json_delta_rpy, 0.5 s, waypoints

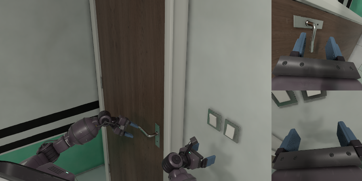R 708 -491 1185, 82 -55 -14, -56 -83 -1, 94. L 898 -59 1073, 42 -74 -53, -47 32 -83, 50. Camera -433 -720 2084, 80 38 -46, 42 -91 -3

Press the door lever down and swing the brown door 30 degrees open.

{"right": {"position": {"x": -0.1, "y": 0.4, "z": -0.3}}, "left": {"position": {"x": 15.8, "y": 0.6, "z": -6.2}, "rotation": {"roll": 1.3, "pitch": -1.3, "yaw": 2.9}}}
